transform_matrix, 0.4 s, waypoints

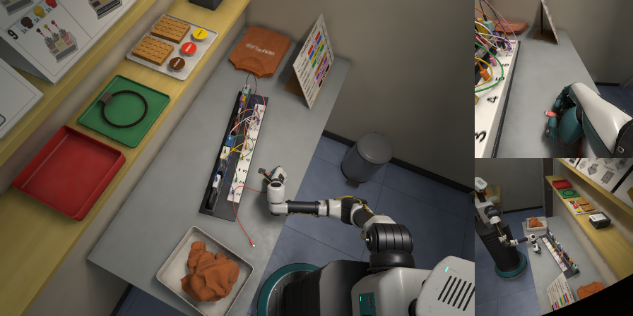R 312 -572 11, 37 -31 -87, -63 -77 0, 9, tips 17 30 106, 18 64 108, 6 43 75, -10 40 66, -21 39 59. Base. Camera 437 31 1352, 2 -45 -89, -100 -9 2
matrix: 0.676 -0.635 0.373 0.312 -0.554 -0.773 -0.309 -0.572 0.485 0.002 -0.875 0.011; gripper: 0.009; thumb: 0.017 0.030 0.106; index: 0.018 0.064 0.108; middle: 0.006 0.043 0.075; ring: -0.010 0.040 0.066; little: -0.021 0.039 0.059
base: 0.000 0.000 0.000

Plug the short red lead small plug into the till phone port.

matrix: 0.671 -0.640 0.373 0.312 -0.560 -0.768 -0.310 -0.572 0.485 -0.001 -0.874 -0.001; middle: 0.006 0.043 0.074; ring: -0.010 0.040 0.065; little: -0.021 0.039 0.060
